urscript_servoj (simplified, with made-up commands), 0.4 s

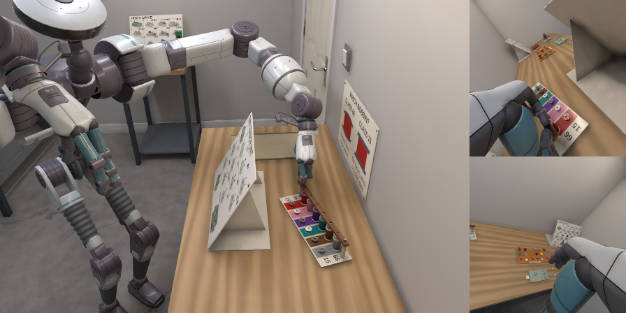R joints 113 60 -44 119 -104 105 -131, 637 -291 1269, 0 0 -100, 100 0 0, 119, tips 21 -14 152, 30 130 154, 6 130 155. L joints 132 70 -121 98 119 -36 -42, 720 386 884, 4 -5 -100, -62 78 -6, 1, tips 24 -42 134, 27 -72 136, 9 -55 79. Torso joints 416. Base. Camera 1231 -547 1643, -56 64 -53, 77 64 -4
right: servoj([1.9772, 1.0418, -0.7696, 2.0724, -1.8235, 1.8407, -2.2892])
right: rq_move(0)
right: set_thumb([0.021, -0.014, 0.152])
right: set_index([0.030, 0.130, 0.154])
right: set_middle([0.006, 0.130, 0.155])
left: servoj([2.3090, 1.2259, -2.1182, 1.7111, 2.0846, -0.6368, -0.7377])
left: rq_move(254)
left: set_thumb([0.024, -0.042, 0.134])
left: set_index([0.027, -0.072, 0.136])
left: set_middle([0.009, -0.055, 0.079])
set_torso([0.416])
set_base([0.000, 0.000, 0.0000])

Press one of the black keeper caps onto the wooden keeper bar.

left: servoj([2.3022, 1.2249, -2.1166, 1.7089, 2.0856, -0.6324, -0.7421])
left: set_thumb([0.026, -0.049, 0.131])
left: set_index([0.029, -0.065, 0.132])
set_base([0.000, 0.000, -0.0002])
